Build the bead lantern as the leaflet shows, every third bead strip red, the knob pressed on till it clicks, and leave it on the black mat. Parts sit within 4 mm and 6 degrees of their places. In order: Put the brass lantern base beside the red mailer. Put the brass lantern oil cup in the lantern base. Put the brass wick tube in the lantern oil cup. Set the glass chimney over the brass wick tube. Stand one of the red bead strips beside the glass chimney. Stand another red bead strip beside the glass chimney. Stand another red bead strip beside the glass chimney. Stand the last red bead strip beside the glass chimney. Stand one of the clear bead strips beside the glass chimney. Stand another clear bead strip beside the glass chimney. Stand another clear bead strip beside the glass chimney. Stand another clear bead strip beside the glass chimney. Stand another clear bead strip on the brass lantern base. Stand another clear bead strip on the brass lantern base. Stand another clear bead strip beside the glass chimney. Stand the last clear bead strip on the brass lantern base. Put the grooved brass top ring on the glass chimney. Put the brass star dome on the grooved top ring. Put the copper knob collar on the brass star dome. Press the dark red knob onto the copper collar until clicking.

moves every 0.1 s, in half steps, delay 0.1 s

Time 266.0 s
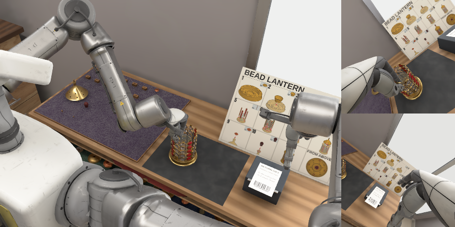C541 R580653395500600500549500587104t509490633i525612635m506613635r489613631e545600289 L509701447502600504446504416000t517458634i518442635m507451568r488454560e432605470

L498504501t502476490
L497508499t502476490
L497508499t502476490
L497504499t502476490
Lt502476490
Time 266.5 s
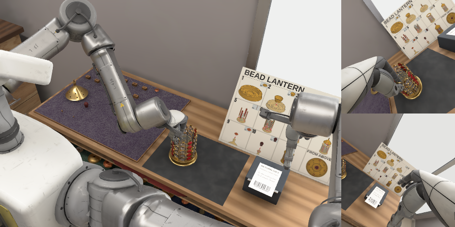C541 R580653395500600500549500587104t509490633i525612635m506613635r489613631e545600289 L509703448502600503446504416000t517458634i518442635m507451568r488454560e433606471

Lt502476490
Lt502476490
L497500499t502476490
L497506499t502476490
L496512499t502476490
L496512499t502476490
L497508499t502476490
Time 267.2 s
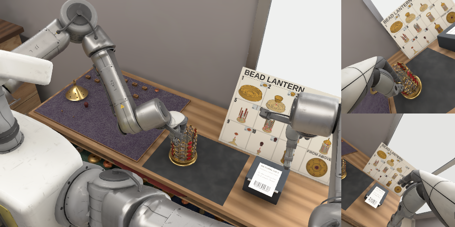C541 R580653395500600500549500587104t509490633i525612635m506613635r489613631e545600289 L509704447502600504446504416000t517458634i518442635m507451568r488454560e433607471

L497504499t502476490
Lt502476490
Lt502476490
Lt502476490
Lt501483494i503518493
Lt500495498i501505498
Lt500501500i500499500
hold
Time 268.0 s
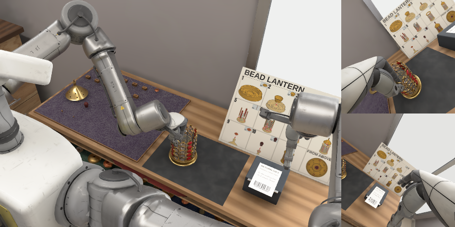C541 R580653395500600500549500587104t509490633i525612635m506613635r489613631e545600289 L509706448502600504446504416000t517459634i518442636m507451568r488454560e433608471

Li500499500
Lt500501500
Lt500503500i500497500
Lt499507500i499492500m500500502r500501504
Lt499507500m500501508r500501506
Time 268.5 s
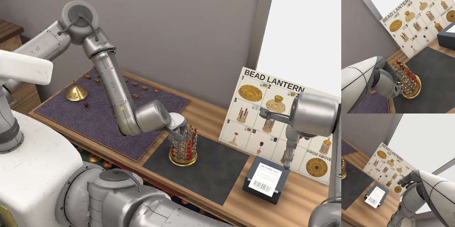C541 R580653395500600500549500587104t509490633i525612635m506613635r489613631e545600289 L509706447502600504446504416001t516462634i518439635m507451568r488454560e433609471

Lt499503500m500501505r501501506
Lm500503505r501501506
Lm500501504r501501505
L497494499m500501504r500501504e506492492
L497480499
